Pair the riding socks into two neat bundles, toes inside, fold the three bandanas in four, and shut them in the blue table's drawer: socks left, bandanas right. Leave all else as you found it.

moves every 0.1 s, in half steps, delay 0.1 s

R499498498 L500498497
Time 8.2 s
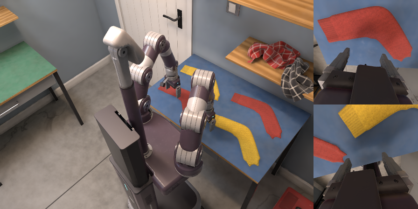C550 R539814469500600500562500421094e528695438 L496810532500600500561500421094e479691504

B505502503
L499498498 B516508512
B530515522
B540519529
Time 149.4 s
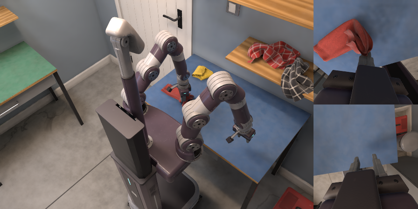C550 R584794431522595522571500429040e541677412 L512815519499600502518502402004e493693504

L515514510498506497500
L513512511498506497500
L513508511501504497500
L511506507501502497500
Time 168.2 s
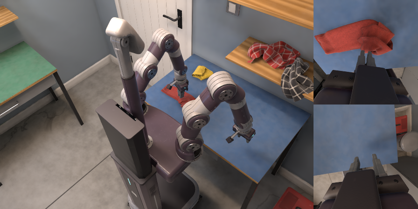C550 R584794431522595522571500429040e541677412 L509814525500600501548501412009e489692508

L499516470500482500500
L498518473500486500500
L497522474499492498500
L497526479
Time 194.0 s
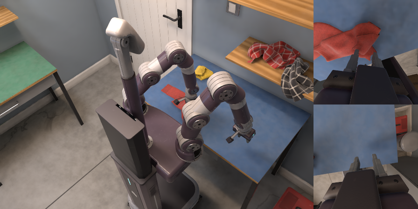C550 R584794431522595522571500429040e541677412 L519819495493600499512500401039e502696489

L499486503
L499486503
L498488504
L498488504501498497500
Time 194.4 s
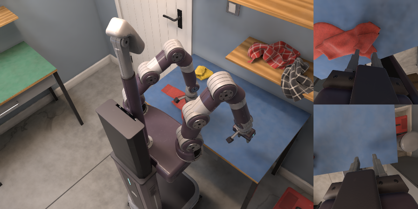C550 R584794431522595522571500429040e541677412 L519816496493600499512500401038e500694489

L499488503501498497505
L499488503500498500500
L498488504500498500500
L497488502500498500497
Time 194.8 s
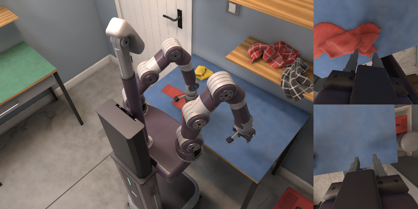C550 R584794431522595522571500429040e541677412 L520814496494600499514500401043e499693489

L497488502
L498488504500498500500
L499490505501496497500
L499490505501496497500
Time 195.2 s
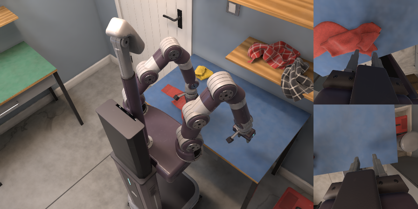C550 R584794431522595522571500429040e541677412 L519812497494600499516500401040e497691489

L499490505500496500500
L500490507500496500500
L500490507500496500500
L500488507502494499500
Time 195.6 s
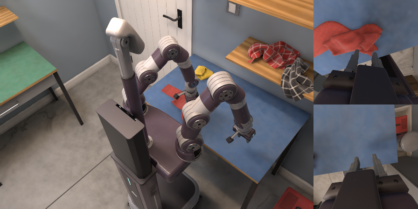C550 R584794431522595522571500429040e541677412 L520810499495600499519500402040e495689490

L500490507
L500490507499496498500
L500490507499496498500
L498492508500496500500
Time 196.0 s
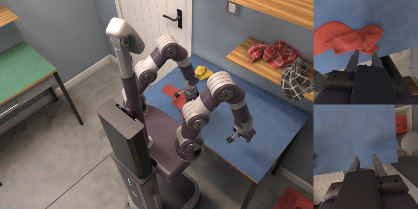C550 R584794431522595522571500429040e541677412 L520808500496600499522500402040e494688490

L498492508500496500500
L500490507502496499500
L500490507501496497500
L498492508499496498500
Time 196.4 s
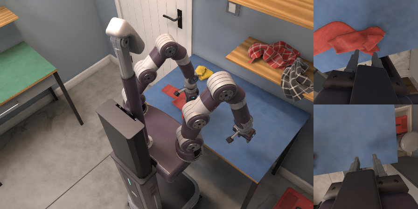C550 R584794431522595522571500429040e541677412 L520806502496600499525500403040e492687491

L499492510500496500500
L501492509502496499500
L501492509
L499494510500496500500
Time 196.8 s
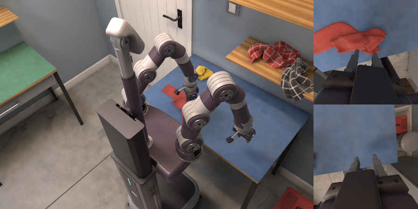C550 R584794431522595522571500429040e541677412 L520805504497600499528500404040e491687491

L499494510500496500500
L501492509501496497500
L501492509
L498492508500496500500
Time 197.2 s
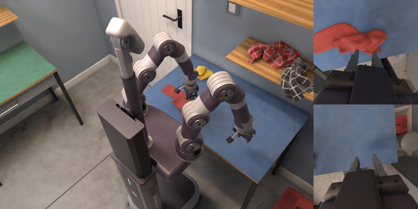C550 R584794431522595522571500429040e541677412 L521803506498600499530500405040e490686492

L499494510500496500500
L499494510
L499494510500496500500
L499494510
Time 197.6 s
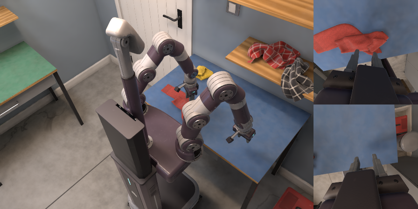C550 R584794431522595522571500429040e541677412 L521802509498600499533500406040e489686493

L501496509501496497500
L501494509
L499494510500496500500
L499494510500496500500
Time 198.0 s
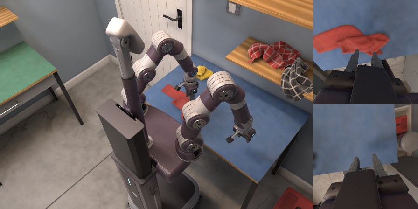C550 R584794431522595522571500429040e541677412 L521801511499600499536500407040e489686494

L499494510
L499494510502498499500
L500496512502496499500
L500496512
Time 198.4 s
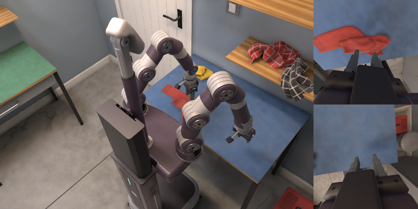C550 R584794431522595522571500429040e541677412 L522800513499600500538500407040e488685495

L499496510499498498500
L501496509499496498500
L501494509
L500494512502498499500
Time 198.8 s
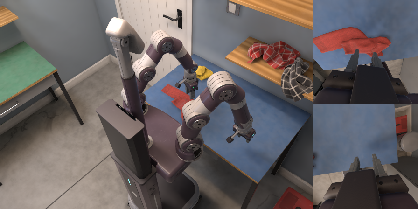C550 R584794431522595522571500429040e541677412 L522800515500600499540499408040e488685496

L500496512502496499500
L499496510
L499496510500498500500
L500496507
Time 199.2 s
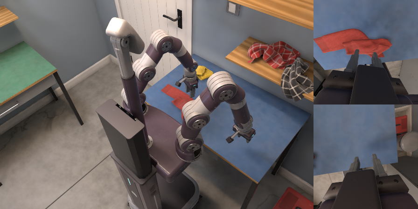C550 R584794431522595522571500429040e541677412 L522799518500600500542500409040e487686497

hold
hold
L486500512502496499500
L474502527502490499500
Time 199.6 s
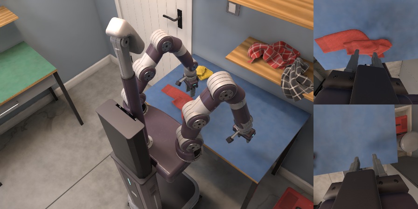C550 R584794431522595522571500429040e541677412 L522799519500600500543500410040e487686498

L461502541500486500500
L455502549500486500500
L449504552500484500500
L449504552500484500500
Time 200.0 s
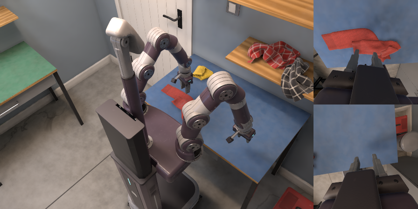C550 R584794431522595522571500429040e541677412 L513800529501600500553499415040e482685504

L450504554500484500500
L450504554503484501500
L448504553503484501500
L449502552501484502500
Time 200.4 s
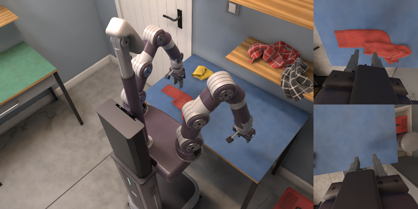C550 R584794431522595522571500429040e541677412 L502801541501600500562499422040e477686511

L455502549501484502500
L461502544503486501500
L468502532502490499500
L478502522500494500500
